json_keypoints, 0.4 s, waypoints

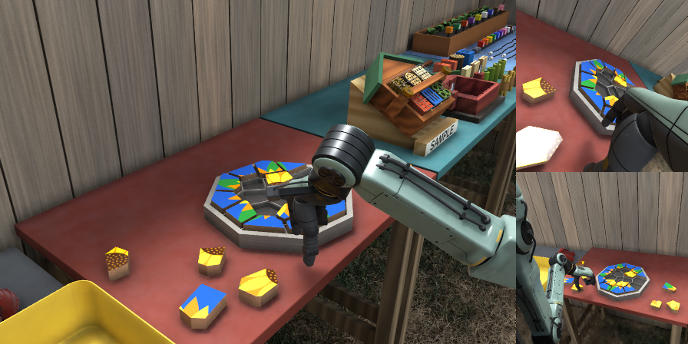R 480 42 77, 0 0 -100, 73 -68 0, 47, tips 19 11 149, 19 101 150, 8 52 89, -13 48 80. Base. Camera 96 667 606, 54 -70 -47, -79 -61 0
{"arm": {"points": [480.3, 42.4, 196.8, 455.4, 64.9, 76.9, 504.3, 19.2, 76.8], "thumb": [19.0, 10.8, 148.6], "index": [19.4, 101.5, 149.9], "middle": [8.1, 52.3, 89.1], "ring": [-13.3, 48.4, 79.8]}, "base": [0.0, 0.0, 0.000]}

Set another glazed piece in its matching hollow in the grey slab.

{"arm": {"points": [508.6, 129.7, 174.6, 476.6, 137.8, 54.4, 541.4, 120.9, 54.7], "thumb": [19.1, 10.9, 148.6], "index": [19.3, 101.6, 149.7], "middle": [8.1, 52.3, 89.2], "ring": [-13.3, 48.5, 79.9]}}
